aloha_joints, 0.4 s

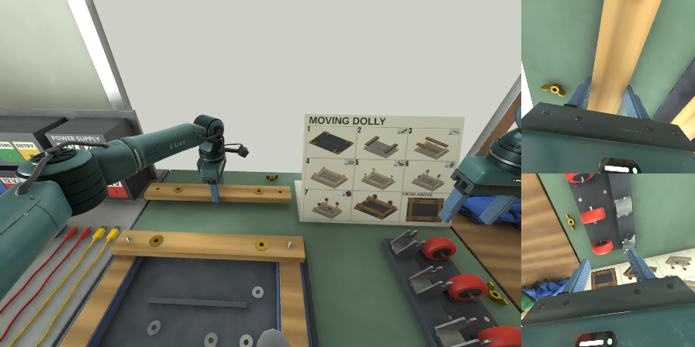R joints 97 73 -87 105 -86 99 -147, 421 -379 166, 0 0 -100, 1 100 0, 67. L joints 84 17 -91 49 -92 84 -57, 613 160 36, 0 0 -100, -100 -1 0, 55. Torso joints 343. Base. Camera 117 4 479, 80 4 -60, 5 -100 0
[1.462, 0.299, -1.595, 0.855, -1.611, 1.460, -1.000, 0.50, 1.690, 1.275, -1.515, 1.829, -1.495, 1.724, -2.566, 0.61, 0.343, 0.000, 0.000, 0.000]

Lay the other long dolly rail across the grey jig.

[1.470, 0.302, -1.592, 0.860, -1.608, 1.469, -0.999, 0.42, 1.690, 1.276, -1.515, 1.830, -1.495, 1.724, -2.566, 0.61, 0.343, 0.000, 0.000, 0.000]
